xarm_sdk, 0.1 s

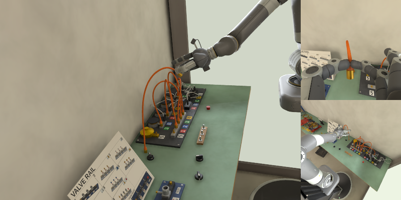R 652 233 463, 90 23 -38, 16 -96 -21, 0, tips 0 -15 159, 30 95 177, 0 9 162, -30 95 176. Base. Camera 276 1547 1019, 33 -83 -46, -94 -31 -12
arm.set_servo_cartesian([652.0, 232.6, 463.2, -151.3, -64.5, -16.7])
arm.set_gripper_position(2)
arm.move_thumb(0.0, -15.0, 158.6)
arm.move_index(30.3, 94.5, 176.7)
arm.move_middle(0.0, 8.6, 161.5)
arm.move_ring(-30.3, 94.5, 176.3)
base.move(0.0, 0.0, 0.0)

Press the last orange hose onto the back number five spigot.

arm.set_servo_cartesian([650.1, 232.6, 464.7, -150.9, -64.8, -17.0])
arm.set_gripper_position(0)
arm.move_thumb(0.0, 11.3, 138.1)
arm.move_index(30.3, 93.6, 176.7)
arm.move_middle(0.0, -30.8, 123.6)
arm.move_ring(-30.3, 93.5, 176.3)
